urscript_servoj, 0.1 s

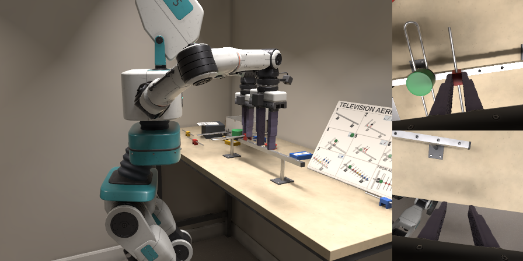R joints 137 60 -123 111 -67 90 25, 400 -299 180, 0 0 -100, 35 -94 0, 46. L joints 105 24 -94 102 104 -90 98, 416 58 133, 0 0 -100, 35 -94 0, 19. Torso joints 309. Base. Camera 122 -1351 452, 6 98 -21, 100 -6 -1
servoj([2.3825, 1.0385, -2.1535, 1.9438, -1.1609, 1.5701, 0.4293]) # right
rq_move(164) # right
servoj([1.8322, 0.4117, -1.6321, 1.7745, 1.8133, -1.5641, 1.7163]) # left
rq_move(218) # left
set_torso([0.309])
set_base([0.000, 0.000, 0.0000])

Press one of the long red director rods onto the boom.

servoj([1.8252, 0.4052, -1.6390, 1.7732, 1.8012, -1.5606, 1.7123]) # left
rq_move(255) # left
set_base([0.000, 0.000, -0.0001])
